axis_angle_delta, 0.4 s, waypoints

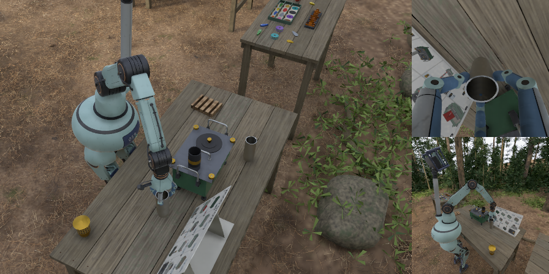R 414 -303 166, 0 -1 -100, -37 93 -1, 49, tips 0 -30 145, 30 17 146, -29 17 146. Base. Camera 953 -1168 1575, -27 65 -71, 90 42 5

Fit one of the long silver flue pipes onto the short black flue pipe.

position: 0.8 3.3 14.9; rotation: 0.00 -0.01 1.00 11.2; gripper: 3.5; thumb: 0.0 2.8 -1.3; index: -3.7 -2.2 -2.3; middle: 3.7 -2.1 -2.3
base: 0.0 0.0 0.0
